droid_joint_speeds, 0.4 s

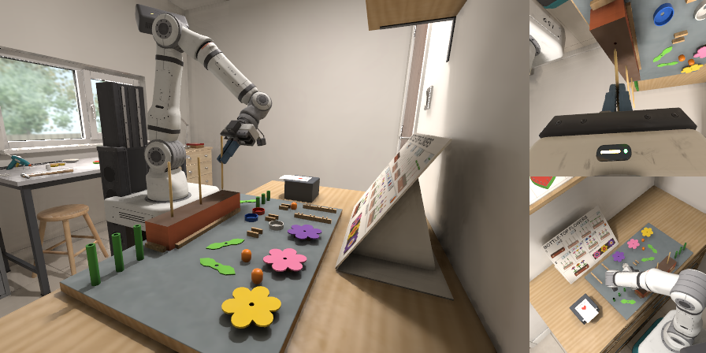R joints -13 2 131 -39 77 139, 354 -70 182, -20 -68 -71, 96 -28 0, 5. Torso joints 397. Camera 748 -665 281, -39 90 -21, 91 40 2

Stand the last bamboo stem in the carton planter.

[0.00, 0.02, 0.02, -0.02, -0.03, 0.04, 1.00, 0.000]
